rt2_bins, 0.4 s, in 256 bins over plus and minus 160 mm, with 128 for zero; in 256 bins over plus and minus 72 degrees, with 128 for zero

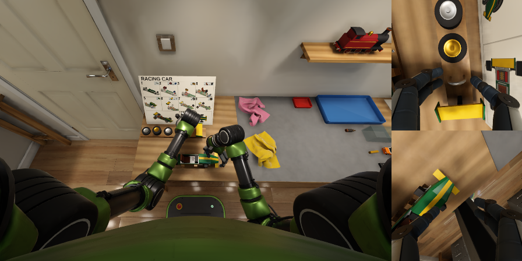R 340 -100 914, -28 -9 -96, -57 -78 24, 64, tips 0 -41 145, 12 40 146, -12 40 146. L 543 44 854, -2 17 -98, 97 -23 -5, 50, tips 0 34 145, 12 -33 147, -12 -33 147. Base. Head 0 62. Camera 97 -1 1684, 47 0 -88, 0 -100 0

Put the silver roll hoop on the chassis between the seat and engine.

0 128 128 128 128 128 128 125 128 128 128 128 128 128 128 128 128 128 128 123 128 128 128 153 128 128 128 128 128 128 128 128 128 128 128 128 128 128
